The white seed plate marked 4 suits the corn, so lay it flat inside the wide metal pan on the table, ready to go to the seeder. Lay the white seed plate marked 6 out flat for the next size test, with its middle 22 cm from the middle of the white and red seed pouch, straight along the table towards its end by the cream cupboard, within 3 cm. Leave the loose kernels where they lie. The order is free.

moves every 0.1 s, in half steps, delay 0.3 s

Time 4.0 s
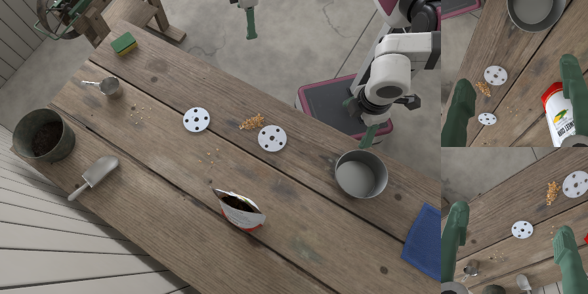C570 R499689412500600500520500402100e536653455 L566694331500600500520500402100e627631339

hold
R500496500 L500496500
R500486500e500486500 L500486500e500486500
R501472502e496480501 L501472502e500474497
R501462502e500460500 L501460502e500462500
R500452500e510436497 L501452502e498450510
R500448500e512432498 L500450500e498448510
R500452500e506446498 L500452500e498452504
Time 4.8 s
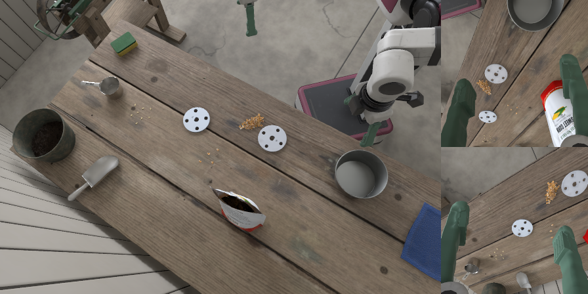C570 R499683412500600500520500402100e537647455 L566689331500600500520500402100e627626340

R500458500e500460500 L500458500e500458500
R499456498e500458500 L500458500e500458500
R499458498e500460500 L498458501e500458500
R500458500e498460501 L500458500e500458500
R501458502e500460500 L501458502e500460500
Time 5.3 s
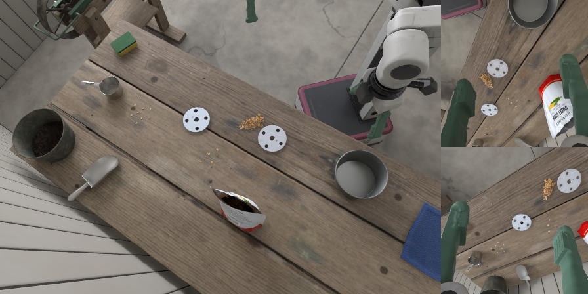C570 R499670412500600500520500402100e538632455 L566675331500600500520500402100e626612341

R501458502e500456500 L501458502e500460500
R500458500e500458500 L500458500e500458500
R498462501e496468501 L500462500e500462497
R498472501e487488503 L500472500e502472490
R500484500e488498502 L500484500e502484490
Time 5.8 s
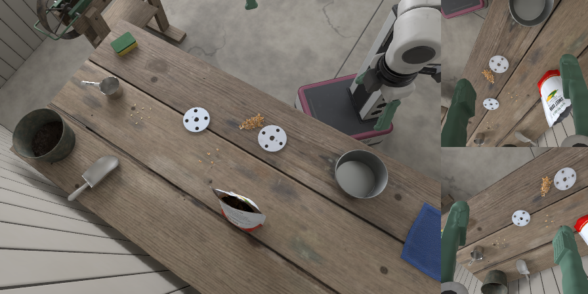C570 R499658412500600500520500402100e538620455 L566663331500600500520500402100e626600341

hold
hold
L500498500
hold
hold
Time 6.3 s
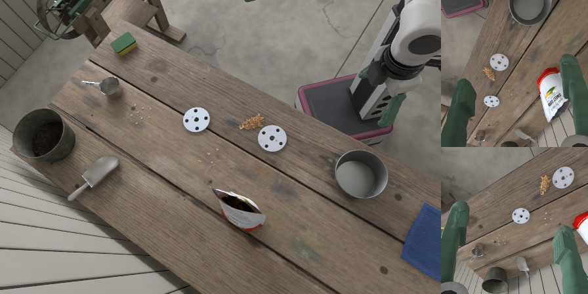C570 R499654412500600500520500402100e536618455 L566660331500600500520500402100e627596339

L488508486499496506495
L473518468500490513489
L461532450501484520500e504584439
L453544440502478524484e501592439
L450552440502474524500e497590453
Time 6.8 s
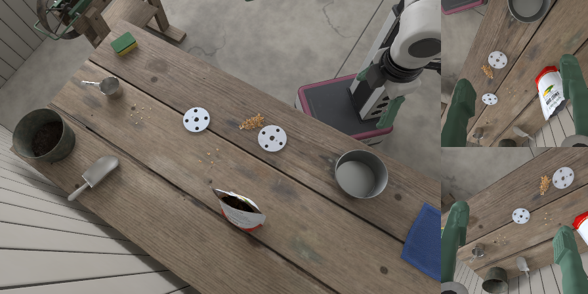C570 R499654412500600500520500402100e536618455 L563661328496600500524501403100e626600336

L452554446504472523488
L452556454505472522500
L452562462504470520494
L455566468505470519500
L458570472508468516493
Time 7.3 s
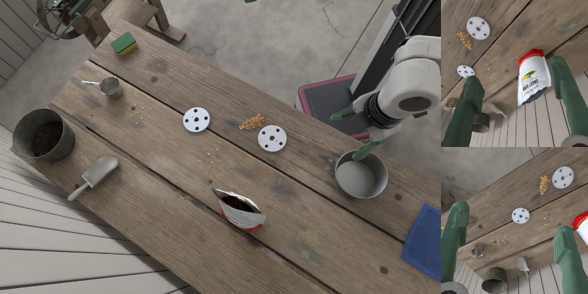C570 R499654411500600500521500402100e536618455 L550676313475597501545513412079e626628323

L461574478509468514500
L463578487509468514493
L465580495509466511500
L467584504511466509494
L467586514509466508500
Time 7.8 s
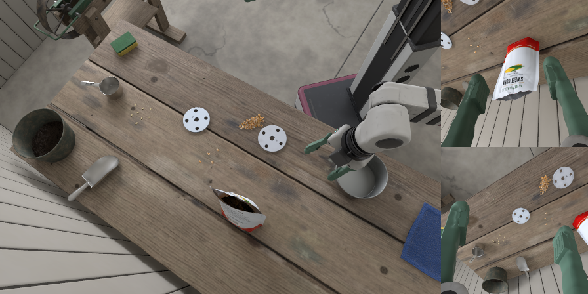C570 R499654412500600500520500402100e536618455 L539696306461592499566528430064e620658322

L468588521511466507493
L469588534513466503500
L471588543513468503497
L474584553511470501500
L476580562512470498500
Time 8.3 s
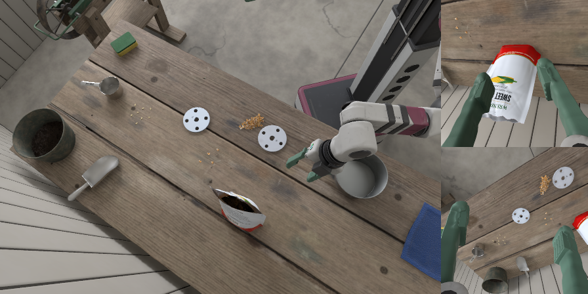C570 R499654412500600500520500402100e536618455 L530721310457590496583538458051e611685333

L477574569512472498500
L479568575510474497500
L481562581510476494500
L482556585510478494500
L485548588509480495500
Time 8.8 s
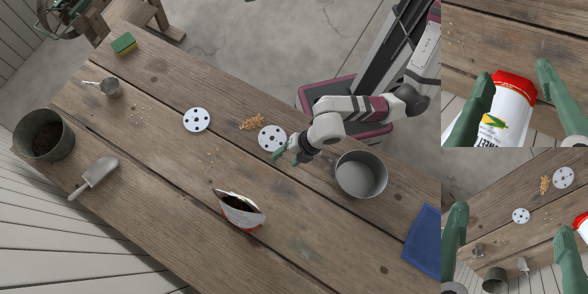C570 R499654412500600500520500402100e536618455 L523743328459591495591540487050e602703354

L488542588509482495500
L489530574506486495500
L492518556505490496500
L496508529
L501504507
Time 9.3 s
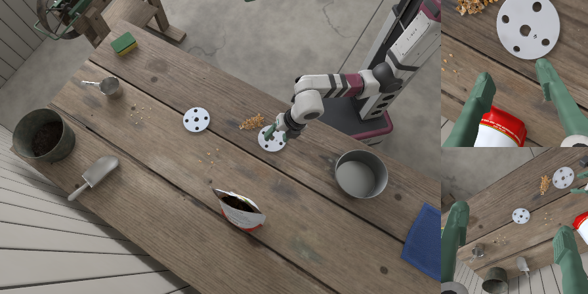C570 R499654412500600500520500402100e536618455 L519755351465594496593535507050e595710376

hold
L502500499
hold
hold
L489516499
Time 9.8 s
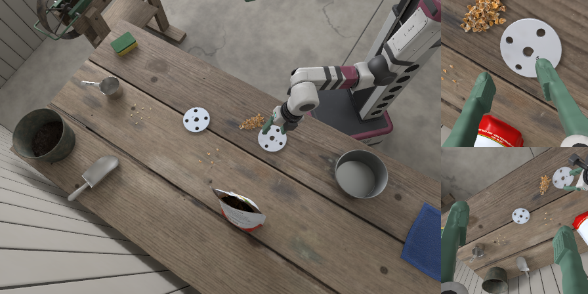C570 R499654412500600500521500402100e536618455 L519757355466594496593535510050e594711379

L477536498
L471548496
L469554497
L477548498
L489534499
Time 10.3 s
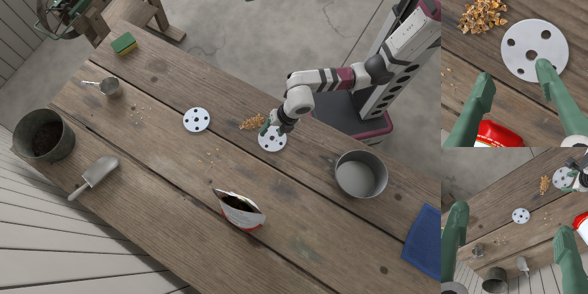C570 R499654412500600500521500402100e536618455 L515763354466594496593534510050e590709379

L497516500
L501504502
hold
hold
L520504493500502503500
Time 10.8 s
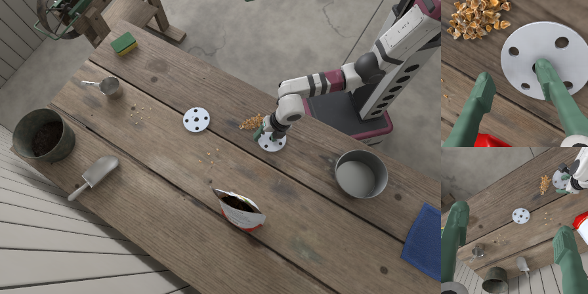C570 R500654412500600500520500402100e536618455 L511771354466594496593535510050e585707379

L539502488499504506500
L552502493501504507500
L557502502501506510500
L559502511501506510500
L557502518501506510500
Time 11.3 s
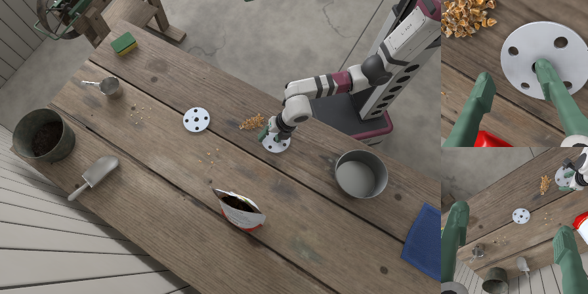C570 R499654412500600500520500402100e536618455 L518770353462592497592538507050e594711379

L555502522499506508500
L555504525501506507500
L555504522501506507500
R499500498 L556504521501506507500
L556504523502506509500
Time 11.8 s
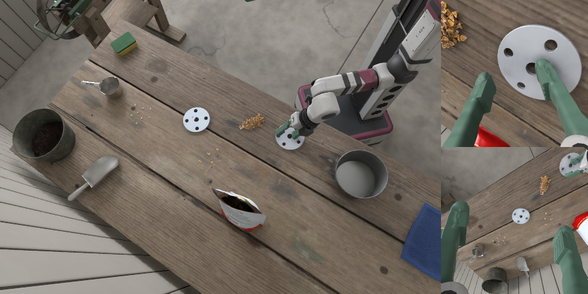C570 R499654412500600500521500402100e536618455 L533770357453588499588547502050e613716384

L556504523502506509500
L556504523501506507500
L555504522501506507500
L549504519501506507500
L540504516502504506500
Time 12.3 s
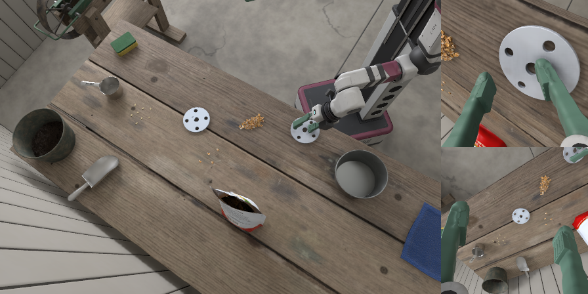C570 R499654412500600500520500402100e537618455 L547769363446584501584554497049e630716391

L525504511503502503500
hold
hold
hold
L506504510
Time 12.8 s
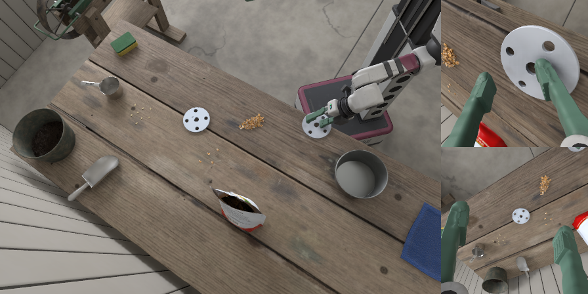C570 R499654412500600500520500402100e537618455 L555769366442582503582558495049e639714395

L511504517
L509504514500500500500
hold
hold
hold
L508490501
